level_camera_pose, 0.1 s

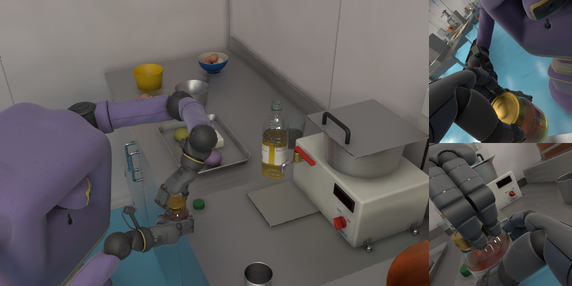R -136 900 989, 22 36 91, 97 -1 -23, 61, tips 19 -2 106, 26 75 107, 7 75 107. L -137 843 994, -1 100 0, 74 0 67, 51, tips 23 -4 106, 26 -71 107, 7 -71 107. Camera 978, -2 55 84, 100 4 0
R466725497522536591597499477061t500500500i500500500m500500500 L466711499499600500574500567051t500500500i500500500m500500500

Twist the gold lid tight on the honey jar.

R466725497520536591598499479046t498531499i500478496m500488499 L466711499499600500581501559036t491467494i500522494m501513498
